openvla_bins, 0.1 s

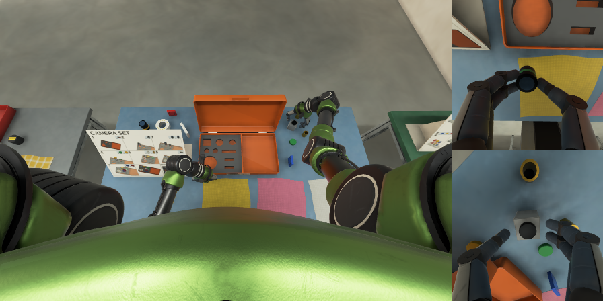R 402 -168 1001, 0 37 93, 89 42 -16, 58, tips 0 -38 145, 12 38 147, -12 38 147. L -100 137 833, 0 37 93, 100 7 -3, 26, tips 0 22 145, 12 -22 146, -12 -20 146. Base. Head 0 69. Camera 939, 0 -36 -93

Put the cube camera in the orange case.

128 129 130 128 128 128 120 128 128 128 128 128 128 128 128 128 128 128 128 128 128 128 22 128 128 128 128 128 128 128 128 128 128 128 128 128 128
